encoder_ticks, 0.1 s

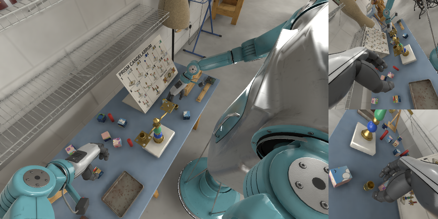R joints 24 34 -50 72 72 -39 -49, 417 -193 82, 0 0 -100, 52 85 0, 41, tips 15 19 125, 24 75 125, 6 75 125. L joints 88 77 -101 101 119 -54 -61, 400 338 363, 0 0 -100, -33 94 0, 40, tips 15 -19 124, 24 -74 126, 6 -74 125. Torso joints 498. Base. Camera 145 347 875, 31 -46 -83, -85 -52 -3
2318,2430,1481,2865,2862,1608,1486,41,15,19,125,24,75,125,6,75,125,3047,2922,899,3197,3401,1439,1359,40,15,-19,124,24,-74,126,6,-74,125,498,0,0,2048

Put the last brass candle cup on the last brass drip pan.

2317,2431,1481,2867,2860,1608,1489,41,15,19,125,24,75,125,6,75,125,3046,2925,900,3197,3401,1441,1359,40,15,-20,124,24,-74,126,6,-73,125,498,0,0,2048
